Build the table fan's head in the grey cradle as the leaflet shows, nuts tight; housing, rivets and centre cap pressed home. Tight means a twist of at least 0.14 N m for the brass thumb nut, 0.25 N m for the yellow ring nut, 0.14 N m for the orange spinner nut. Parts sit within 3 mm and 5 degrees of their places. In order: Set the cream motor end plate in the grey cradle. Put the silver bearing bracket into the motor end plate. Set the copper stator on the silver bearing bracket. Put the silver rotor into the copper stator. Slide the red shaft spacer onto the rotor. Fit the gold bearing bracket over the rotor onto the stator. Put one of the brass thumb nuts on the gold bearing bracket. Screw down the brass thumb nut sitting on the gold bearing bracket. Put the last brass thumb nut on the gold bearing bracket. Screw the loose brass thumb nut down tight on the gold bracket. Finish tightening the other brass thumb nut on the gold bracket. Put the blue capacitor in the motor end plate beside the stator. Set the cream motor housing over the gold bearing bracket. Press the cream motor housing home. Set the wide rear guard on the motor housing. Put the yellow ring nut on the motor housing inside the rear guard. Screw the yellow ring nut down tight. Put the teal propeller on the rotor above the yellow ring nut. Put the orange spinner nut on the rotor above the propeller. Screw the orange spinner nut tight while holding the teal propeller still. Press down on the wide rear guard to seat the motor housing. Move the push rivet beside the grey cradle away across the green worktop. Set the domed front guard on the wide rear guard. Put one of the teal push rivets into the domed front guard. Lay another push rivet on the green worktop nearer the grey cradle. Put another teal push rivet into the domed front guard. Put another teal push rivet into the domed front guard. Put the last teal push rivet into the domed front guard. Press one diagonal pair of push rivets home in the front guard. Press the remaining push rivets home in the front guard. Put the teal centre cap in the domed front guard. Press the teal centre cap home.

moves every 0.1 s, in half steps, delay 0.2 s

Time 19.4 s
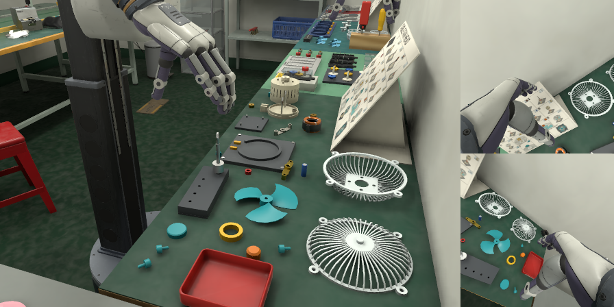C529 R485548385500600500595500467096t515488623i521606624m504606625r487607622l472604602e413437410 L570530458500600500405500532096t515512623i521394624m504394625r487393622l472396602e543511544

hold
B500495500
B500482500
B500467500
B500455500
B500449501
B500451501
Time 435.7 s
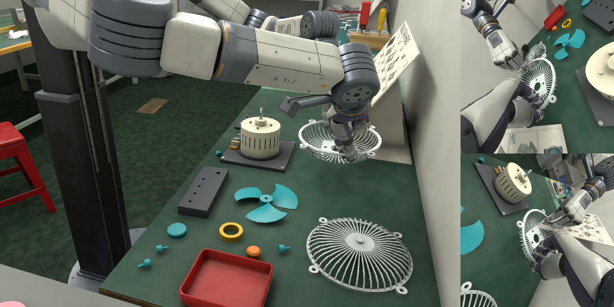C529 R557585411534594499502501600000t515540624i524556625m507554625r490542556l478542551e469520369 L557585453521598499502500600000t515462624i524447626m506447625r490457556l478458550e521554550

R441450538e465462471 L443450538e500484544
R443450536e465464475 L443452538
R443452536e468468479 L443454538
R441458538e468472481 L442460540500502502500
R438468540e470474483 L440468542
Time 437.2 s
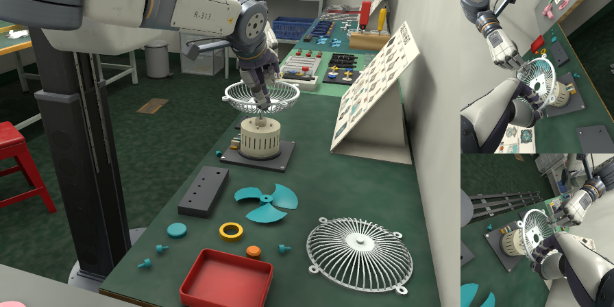C529 R518570436534594498503501600000t515540624i524556625m507555625r490542556l478542551e449504355 L519571478521598499504500600000t515462624i524447626m506447625r490457556l478458550e512551579

R500504498500500502500t500512495r500501500 L500502500
R502508498502500504500 L502506500502500502500
R502514498 L502514500502500504500
R502520498 L502520500
R500526500 L500524502
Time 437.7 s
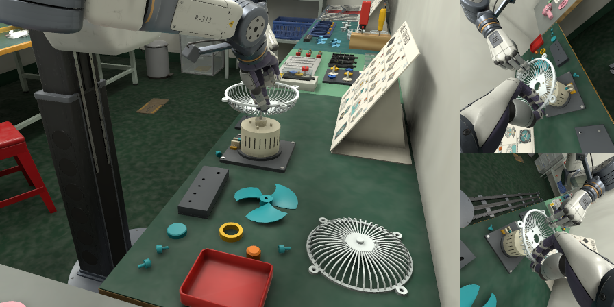C529 R518571436533594499503500600000t515540624i524556625m507555625r490543556l478542551e450505355 L519572478520598500503500600000t515462624i524447626m506447625r490457556l478458550e512551579

R500528500 L500526502
R500522500 L500522502
R502516498 L500518500
R502508498
R500504498
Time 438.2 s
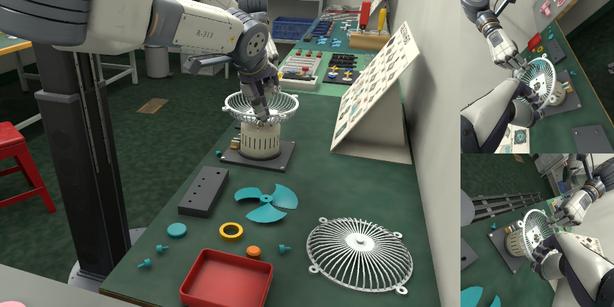C529 R518577436533594500503499600000t515540624i524556625m507555625r490543556l478542551e450508356 L519577478519598500503499600000t515462624i524447626m506447625r490457556l478458550e510553580

hold
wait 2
R502502500 L500502500
R502504500500502502500 L502506500
R500508498 L502508500
R500510498e504494502 L500510502
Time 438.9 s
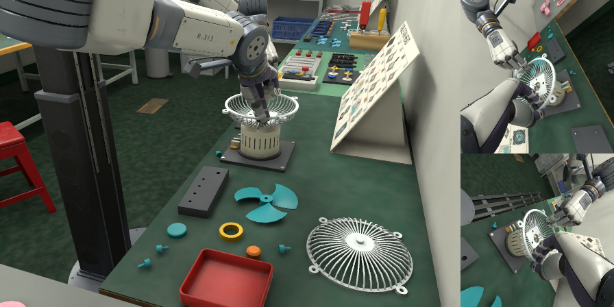C529 R518578436533594499503499600000t515540624i524556625m507555625r490543556l478542551e451509356 L519579478519598500503499600000t515462624i524447626m506447625r490457556l478458550e510553580

R500512500e506494503 L500512502
R502510500e502504502 L500512502
R500512498e502506502 L500512500
R500512498e502508502 L498514500
R500510498 L500512500
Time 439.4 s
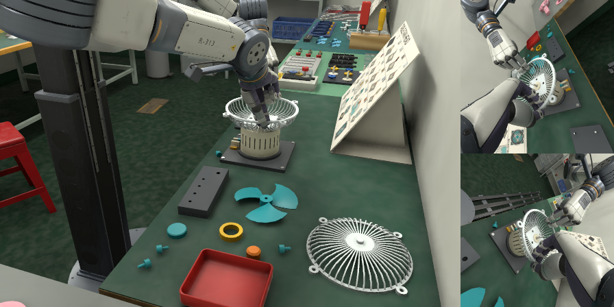C529 R518581436532595499504499600000t515540624i524556625m507555625r490543556l478542551e452509356 L519581478519598500503499600000t515462624i524447626m506447625r490457556l478458550e508553581

R500508500 L500508500t502487495i497510496
R500508500 L500508502
hold
R500500500 L500500500
hold
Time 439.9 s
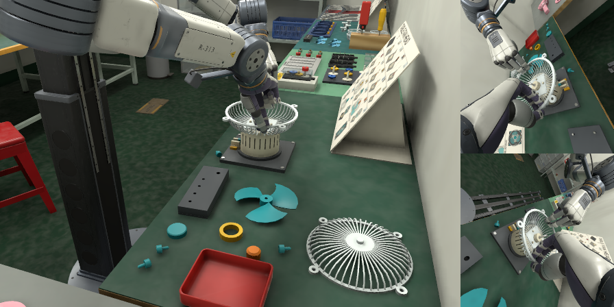C529 R518583436532595499504499600000t515540624i524556625m507555625r490543556l478542551e452510356 L519584478519598500504500600000t515462624i524447626m506447625r490457556l478458550e508554581

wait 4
Rt500511496 Lt502487496
Rt500505498i499497499m499497498 Lt501494498i499505498m500502499
Rt500499500i500501500m500501500 Lt500501500i500499500m500499500
Rt500498500i500503500m500502500 Lt500502500i500497500m500497500
Rt500496500i500504500m501504500 Lt500504500i500496500m500496500
Rt500490500i500510500m500511500r500499502l500499502 Lt500511500i500486500m500488500r500502502l500501502
Rt500490500i500508500r500499504l500499503 Lt500510500r500503504l500501503
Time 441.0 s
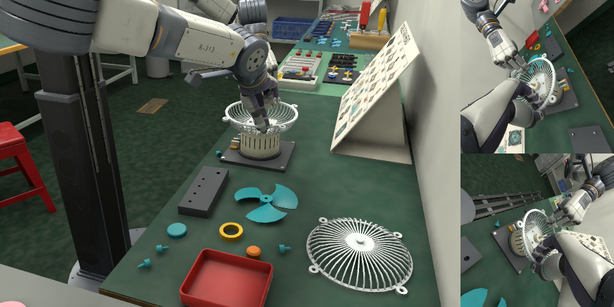C529 R518583436532595499504499600004t515538624i524558625m507556625r490543556l478542551e452510356 L519583478519598500503499600003t515464624i524446626m507445625r490457556l478458550e508554581

Ri500505500r500497505l501498506 Lt500505500i500491500r500502507l501502506
Rr500499506l501499503 Lt500501500l500501503
Rr500500504 Li500501499r500500503
Rr500501503l500500502 Li500501500r500500502l500500502
R500498500r500500502 L500498500r500500502
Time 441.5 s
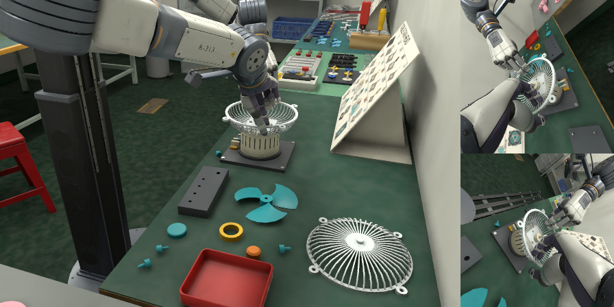C529 R518583436532595499504499600024t515528624i524566625m507567625r490540561l478540556e452510356 L519584478519598500504499600025t515473624i524433626m507434625r490459562l478460555e508554581

R500494500r500500502 L500494500r500500502
R500486500l500500502 L500486500r500500502l500500502
R500474500r500499501 L500474500
R500468500 L500468500
R500468500l501499501 L500468500
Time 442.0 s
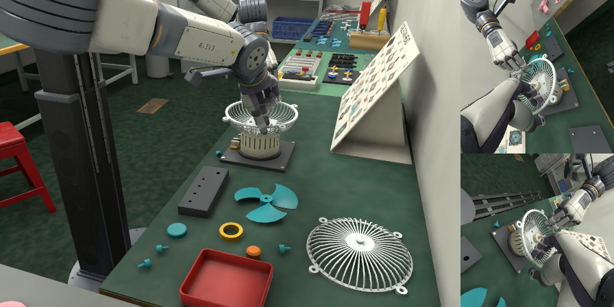C529 R518582436532595499504499600024t515528624i524566625m507567625r490541565l478540558e452510356 L519582478519598500504499600024t515473624i524434626m507433625r490459565l478460558e508554581

R500478500 L500478500l501501501
hold
hold
hold
hold
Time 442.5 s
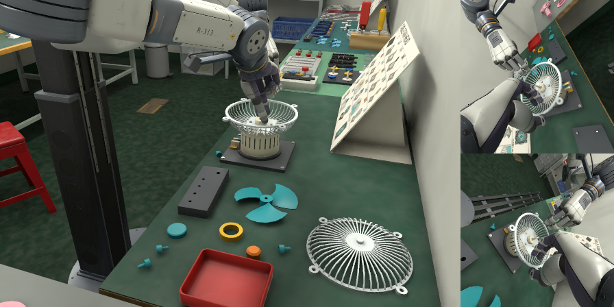C529 R518576436532595499504499600024t515528624i524566625m507567625r490540566l479539560e451507356 L519576478519598500504499600024t515473624i524434626m507433625r490459566l479461559e510552580

Rt500495502i499507502m499495497
Rt500482503i497520503m498483485
Rt500469501i494532500m499479469
Rt501467498i495531497m501483458
Rt501476496i494520495m501492468
Rm501500482
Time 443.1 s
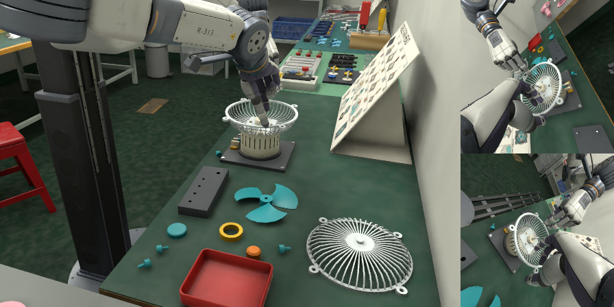C529 R518576436532595499504499600049t514506627i520591627m505547602r490540566l479539560e451507356 L519576478519598500504499600024t515473624i524434626m507433625r490459566l479461560e510552580

Rm500500492
hold
hold
R497496488498500502500t500513501i500494500 L505492510500498502500
R493494473498500504500t500518501i500489500 L514486521500496504500
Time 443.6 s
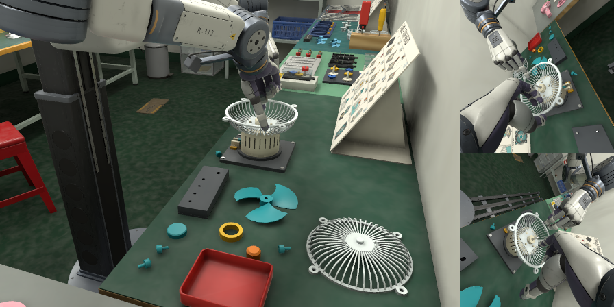C529 R518576436532595499504499600070t515488623i515601625m506544575r490540566l479539560e451507356 L519576478519598500504499600024t515473624i524434626m507433625r490459566l479461560e510552580

R485492449501500508500t500516501 L532478541499494506500
R479494430501500512500t500514500i500490499 L546476560499490508500
R476504418499502514500t500507500i500489500e446500481 L556476577499488510500
R473518414500502516500t500506500i500494500e454500486 L561478584499486512500
R473534412500502516500t499500500i500498500 L567480588499484514500
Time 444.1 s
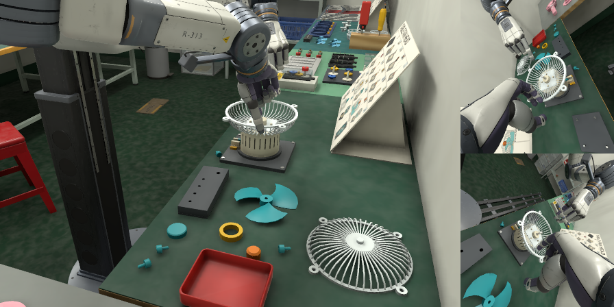C529 R514575425526597499504500600042t515508624i515588625m506543574r490540566l479539560e444508353 L526572487514599500498500600024t515473624i524434626m507433625r490459566l479461560e509547587

R475544414502500516500t500505500i500496500m500500499l500500499 L567480586499484514500
R478550416501500514500t500502500i500497500m501500500l501500500 L565480584499486512500
R478552418499502514500t500505500i500494500m500500499l500500499 L558482579499486510500
R476552420499502514500t500499500i500499500m500500501l500500501 L544486560499490508500
R476552422499502514500t500499500i500501500e490512499 L528490539501494506500
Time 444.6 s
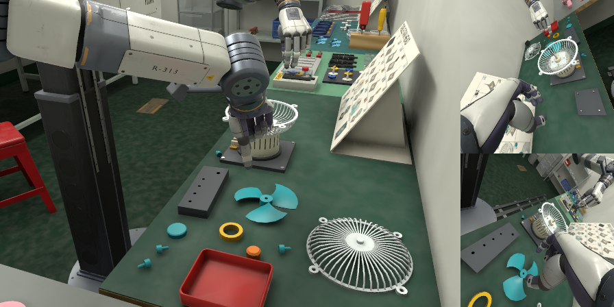C529 R508585403513599500505499600033t515513624i515580625m507543574r490540566l479539559e433511350 L542566509503600500485500599024t515473624i524434626m507433625r490459566l479461560e501533603

R478550424499500514500t500499500e498508500 L514496519
R481546430499500512500e504510502 L507500505500498500500
R485534447501500510500 L502500500
R489522467
R494510484498500502500
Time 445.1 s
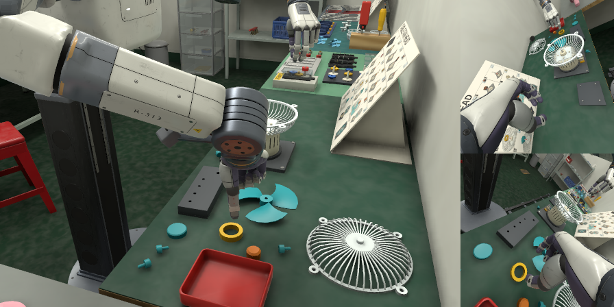C529 R502597384502600500506500600034t515513624i515580625m506543575r490540566l479539560e431514350 L547565516500600499481500598024t515473624i524434626m507433625r490459566l479461560e499529607

hold
hold
hold
R500508502
R500520502502502500500
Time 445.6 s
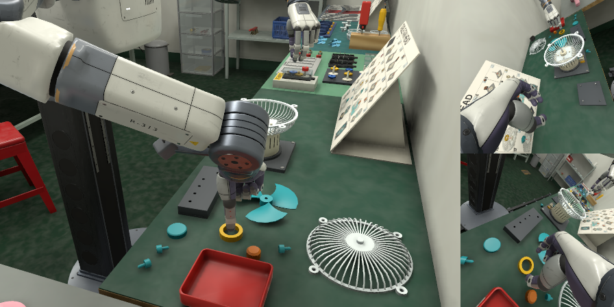C529 R501599381500600499506501600034t515513624i515580625m506543575r490540566l479539560e431515350 L547565517500600500481500598024t515473624i524434626m507433625r490459566l479461560e499529607

R500532502
R500540502
R500536502
R498528500
R500514500500500500500
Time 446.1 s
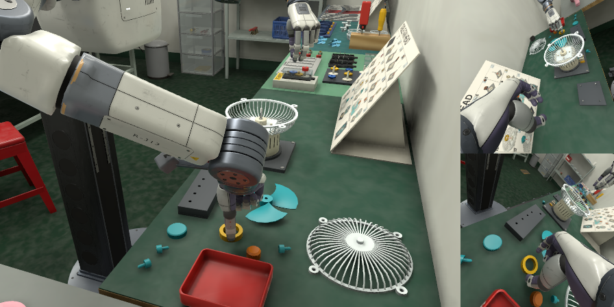C529 R501606381500600500507500600034t515513624i515580625m506543575r490540566l479539560e433518351 L547565516500600500481500598024t515473624i524434626m507433625r490459566l479461560e499529607

R500508500
R500502500
hold
Rt500505500i500495500
hold
Rt500505500
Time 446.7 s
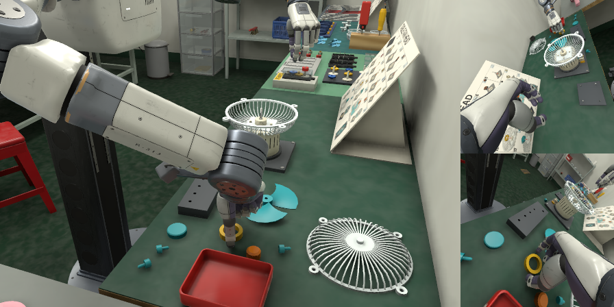C529 R501609381500600500507500600034t515513624i515580625m506543575r490540566l479539560e434520351 L547565516500600500481500598024t515473624i524434626m507433625r490459566l479461560e499529607

Rt500504500i500495500
Rt500504500
Ri500496500
Rt500501500i500498500m500500499
Rt500505499i500494499m500500498r500501499l500500498
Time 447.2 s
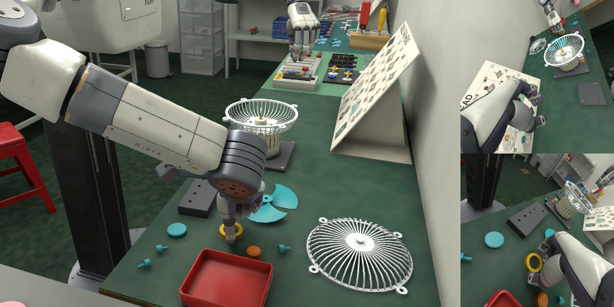C529 R501609381500600500507500600025t515519624i515574625m506543575r490540566l479539560e433520351 L547565517500600500481500598024t515473624i524434626m507433625r490459566l479461560e499529607

Rt501509498i501490498m500500497r500500497l501500497
Rt501511498i501489498m500500497
Rt500512498i501489498m500500497r500500497l501501497
Ri501489498m500500497r500500497
Rm500500497l501500498
Rt501511498m500500497r500500497l500500498
hold
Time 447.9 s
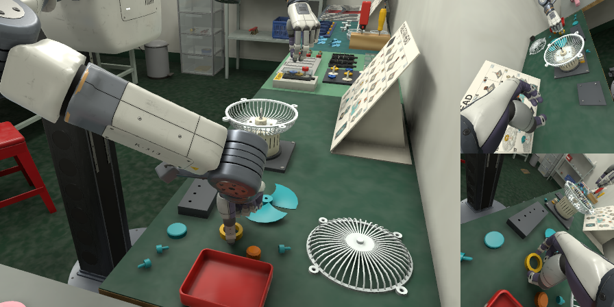C529 R501609381500600500507500600022t515521624i515572625m506544570r490540562l479540556e433520351 L547565516500600500481500598024t515473624i524434626m507433625r490459566l479461560e499529607

Rt502511498m500500497r500501497l500500498
hold
Rm500500497r500501498l500501498
R500498500
R500496500
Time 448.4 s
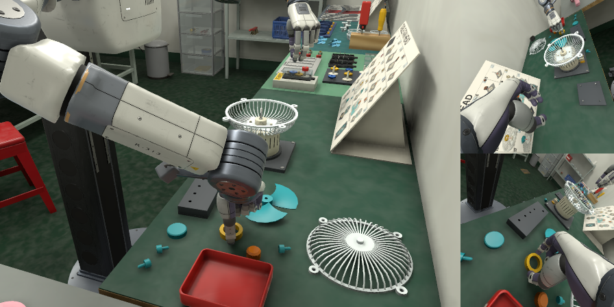C529 R501609381500600500507500600022t515521624i515572625m506544566r490541558l479540553e433520351 L547565516500600500481500598024t515473624i524434626m507433625r490459566l479461560e499529607

R500486500m500501498r499501499l500501499
R500470504e498482496
R504454518500498500500
R510442537500496500500r500502499
R516438561500494502500
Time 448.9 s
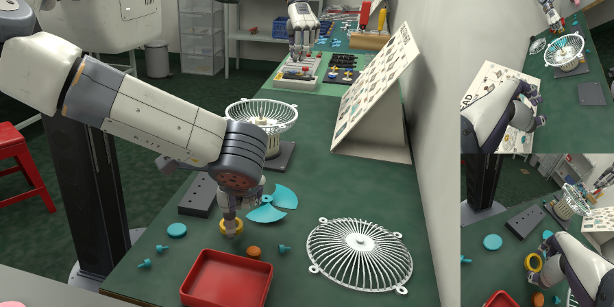C529 R501604382500600500507500600023t515521624i515572625m506545563r490542556l478542551e433518351 L547565516500600500481500598024t515473624i524434626m507433625r490459566l479461560e499529607

R522440582500494502500
R525442594500492500500e537478506
R526442598500490500500e545476510
R524444596500490500500e550480513
R524444598502492500500e554482517
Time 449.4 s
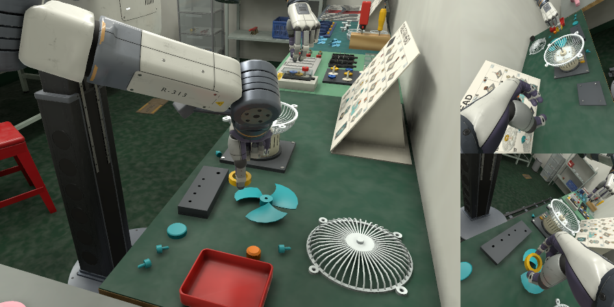C529 R506589400500600500501500600023t515521624i515572625m506545562r490543556l478542551e437513351 L547565516500600500481500598024t515473624i524434626m507433625r490459566l479461560e499529607

R524446598502492500500e558480520
R526450598500492500500e565478526
R526458600500490500500e569482531
R526470602502490500500e574488539
R524482604502490500500
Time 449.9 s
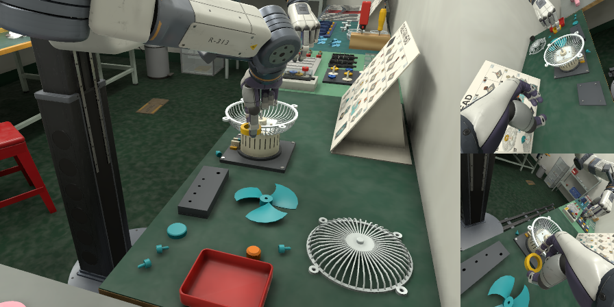C529 R512576425500600500493500600023t515521624i515572625m506545562r490543556l478542551e451507356 L547565516500600500481500598024t515473624i524434626m507433625r490459566l479461560e499529607

R527488606500490500500
R524498598500492500500
R522506584502494500500e563500552
R516514559502494500500e542502538
R507518533e524506524
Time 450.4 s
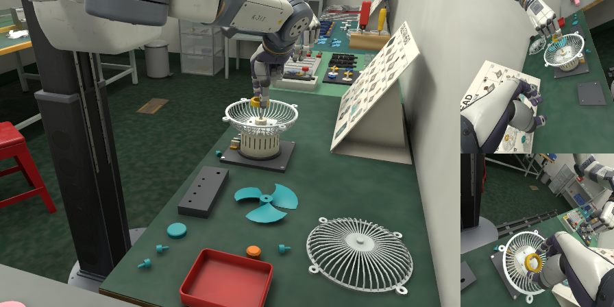C529 R518572451499600500485500599023t515521624i515572625m506545562r490543556l478542551e471506368 L547565517500600500481500598024t515473624i524434626m507433625r490459566l479461560e499529607

R501516512e509510509
Re500504500
R500502500500500498500
hold
hold
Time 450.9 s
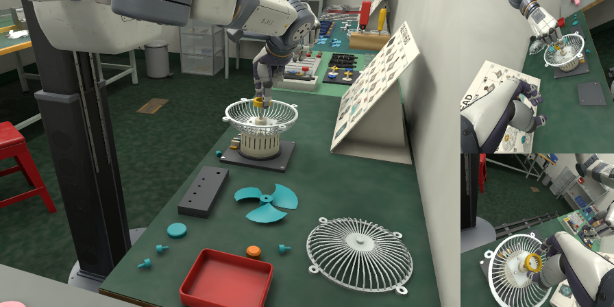C529 R519575457499600501483499598023t515521624i515572625m506545562r490543556l478542551e477507374 L547565516500600500481500598024t515473624i524434626m507433625r490459566l479461560e499529607

hold
R498502498
R498504498
R498504498
R500504500
R500506500
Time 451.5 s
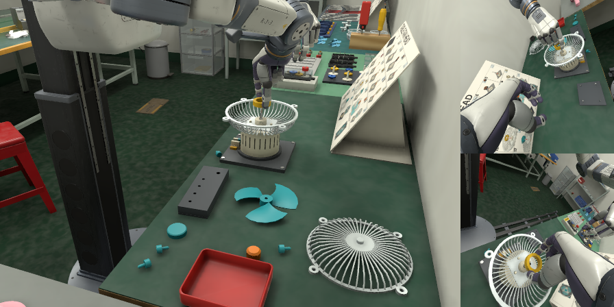C529 R519576457500600500483500598023t515521624i515572625m506545562r490543556l478542551e477507374 L547565516500600500481500598024t515473624i524434626m507433625r490459566l479461560e499529607

R500510500
R500510500
R500510500
R500512500
R500512500
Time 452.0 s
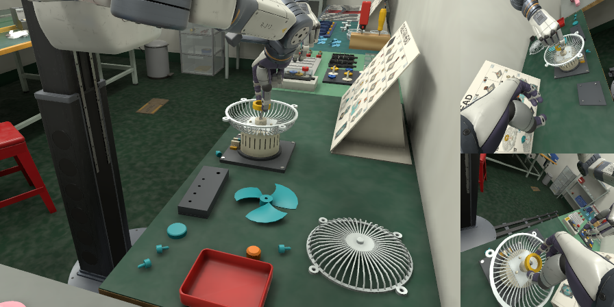C529 R519578457500600500483500598023t515521624i515572625m506545562r490543556l478542551e477508374 L547565517500600500481500598024t515473624i524434626m507433625r490459566l479461560e499529607

R500512500
R500512500
R500512500
R500510500
R500510500
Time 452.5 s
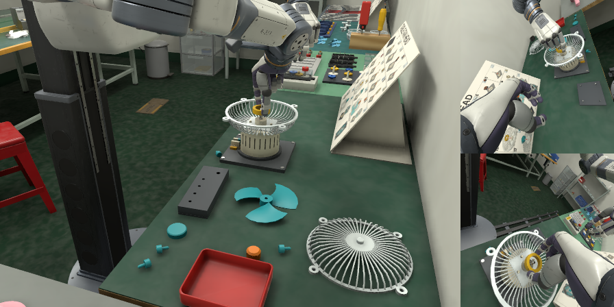C529 R519581457500600500483500598023t515521624i515572625m506545562r490543556l478542551e477510374 L547565517500600500481500598024t515473624i524434626m507433625r490459566l479461560e499529607

R500512500
R500512500
R500512500
R500512500
R500512500
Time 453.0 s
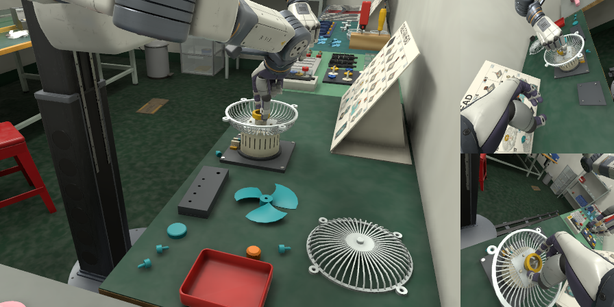C529 R519583457500600500483500598023t515521624i515572625m506545562r490543556l478542551e477512375 L547565516500600500481500598024t515473624i524434626m507433625r490459566l479461560e499529607

R500510500
R500508500
hold
R500502500
R500500500
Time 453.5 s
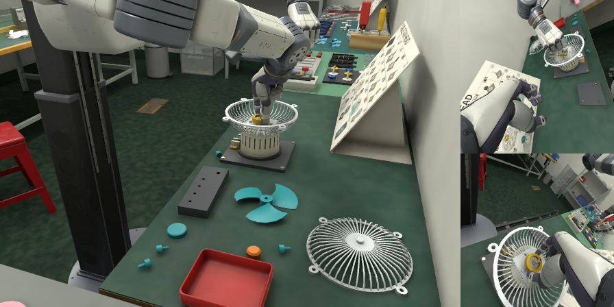C529 R519586457500600500483500598023t515521624i515572625m506545562r490543556l478542551e477514375 L547565516500600500481500598024t515473624i524434626m507433625r490459566l479461560e499529607

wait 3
Rt500511498
hold
R500502500t500514497i502486497
R500504502t501515497i502485497
R500506502500516500500t501516497i502484497
R500506502498548500500
R500506502500568500500e484462481
R500506502500566500500e493438491 Le500500500
R500506500500558500500
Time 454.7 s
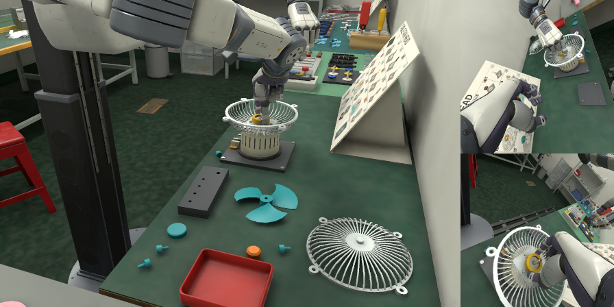C529 R519586458500600500497500600023t514520624i516571625m506545562r490543556l478542551e476512373 L547565516500600500481500598024t515473624i524434626m507433625r490459566l479461560e499529607

R500506500500552500500e505450508
R500506500500552502500e493494495
R498506502502552502500e482538480
R500506500502554500500t505517497i501487497
R500504500500546498500
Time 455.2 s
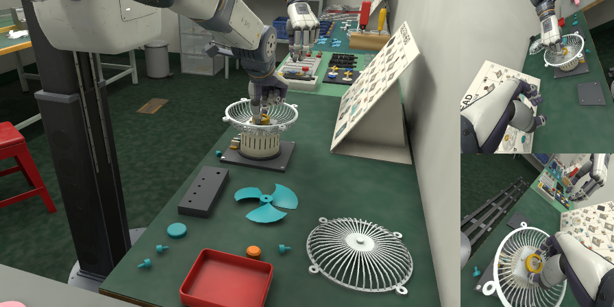C529 R519587458499600499546501589023t513520624i516570625m506545562r490543556l478542551e475500372 L547565517500600499481501598024t515473624i524434626m507433625r490459566l479461560e499529607

R500504502500538500500
R500506502500532500500
R500506502500530500500
R500504500500530500500
R500504502500532500500
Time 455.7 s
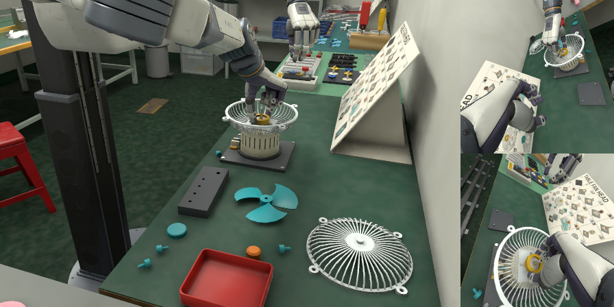C529 R519587458499600500575500566023t513520624i516571625m506545562r490543556l478542551e471512369 L547565517500600500481500598024t515473624i524434626m507433625r490459566l479461560e499529607

R500504502500548500500t505517497e507538513
R500504502500566500500
R500504502500564500500
R500500500500500500500
hold
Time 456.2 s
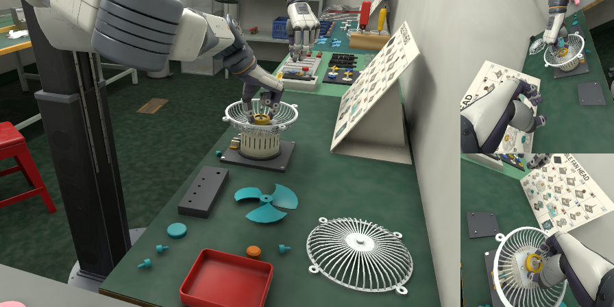C529 R519587457500600500594500534023t514520624i515571625m506545562r490543556l478542551e472520371 L547565516500600500481500598024t515473624i524434626m507433625r490459566l479461560e499529607

hold
hold
hold
hold
hold
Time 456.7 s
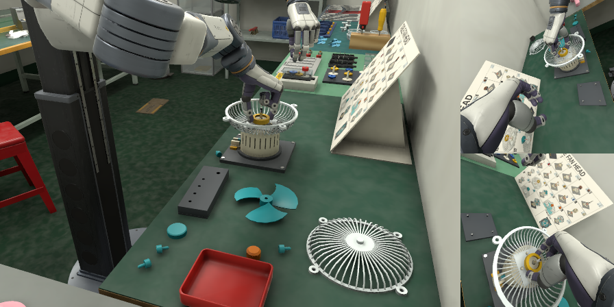C529 R519586457499600500594500534023t517520624i515571625m506545562r490543556l478542551e471521371 L547565516500600500481500598024t515473624i524434626m507433625r490459566l479461560e499529607

Rt500513498i501489498
Rt500504499i500496499
Rt500499500i500501500
Rt500497500i500503500
Rt501496500i501505500
hold
Rt500498500i500503500m500500502r500499501l500499501
Rt499499500m500499506r500499502l500500503
Rt498500500r500498506l500499503
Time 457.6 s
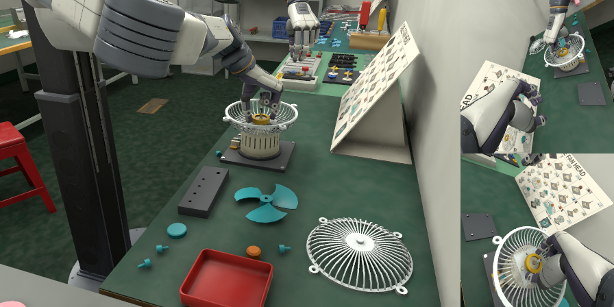C529 R519587457499600500594500534029t517516624i515576625m506545562r490543556l478542551e471521371 L547565516500600500481500598024t515473624i524434626m507433625r490459566l479461560e499529607

Rm500500506r500499504l501498506
Rm500500506r500499507
Rm500500505r500499505l500500503
Rm500500504l500500502
hold
